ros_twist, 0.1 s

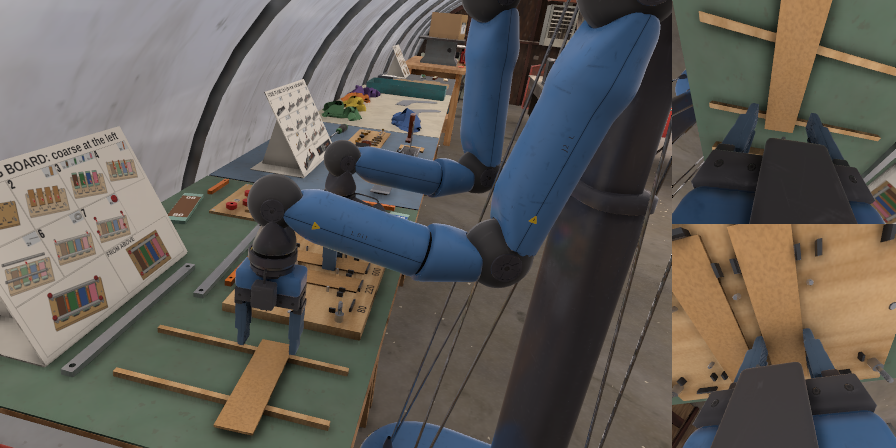R 344 -162 31, 0 0 -100, -33 -94 0, 53. L 475 174 58, 0 0 -100, 96 -29 0, 70. Base. Camera 481 842 530, -13 -92 -38, -99 10 9

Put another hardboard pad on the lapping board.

right_twist: {linear: {x: 0.000, y: 0.000, z: 0.000}, angular: {x: 0.00, y: 0.00, z: 0.00}}
right_gripper: {position: 0.066}
left_twist: {linear: {x: 0.000, y: 0.000, z: 0.000}, angular: {x: 0.00, y: 0.00, z: 0.00}}
left_gripper: {position: 0.070}
cmd_vel: {linear: {x: 0.000, y: 0.000}, angular: {z: 0.00}}
